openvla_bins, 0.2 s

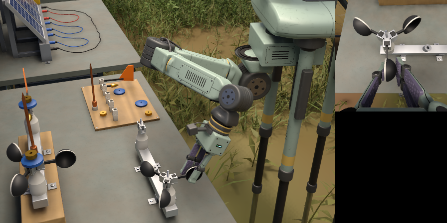R 67 172 1182, -45 84 31, -30 -47 83, 22. Base. Camera 859, -1 -86 -51

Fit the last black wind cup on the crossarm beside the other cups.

128 128 128 128 128 128 85 128 128 128
